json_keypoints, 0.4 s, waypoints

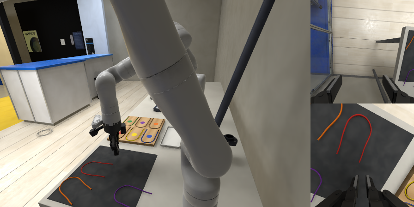R 412 117 79, 0 0 -100, 37 -93 0, 16. L 446 606 228, 0 0 -100, 0 -100 0, 85. Camera 97 657 524, 21 -91 -36, -98 -21 -4
{"right": {"points": [412.6, 117.4, 198.9, 405.8, 133.9, 78.9, 418.9, 100.5, 79.0]}, "left": {"points": [445.7, 606.1, 347.9, 445.8, 553.4, 227.9, 445.7, 658.8, 228.0]}}

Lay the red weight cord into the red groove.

{"right": {"points": [429.9, 209.9, 177.0, 430.3, 227.9, 57.0, 429.8, 191.9, 57.0]}, "left": {"points": [445.5, 606.3, 347.7, 445.6, 553.7, 227.7, 445.5, 659.1, 227.7]}}
